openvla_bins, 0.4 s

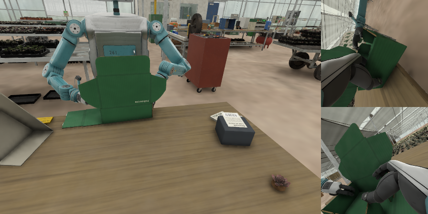R -272 -35 814, 95 10 29, 25 33 -91, 59, tips 20 11 124, 21 84 125, 4 85 125. L -57 -4 864, 7 100 1, 96 -7 27, 10, tips 18 -34 124, 21 -59 125, 4 -59 125. Base. Camera 1287, 3 -87 -49

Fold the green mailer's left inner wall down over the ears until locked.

128 128 128 128 128 128 161 128 128 128 128 128 128 128 128 128 124 79 120 128 128 128 93 127 137 128 128 119 128 128 119 128 128 128 128
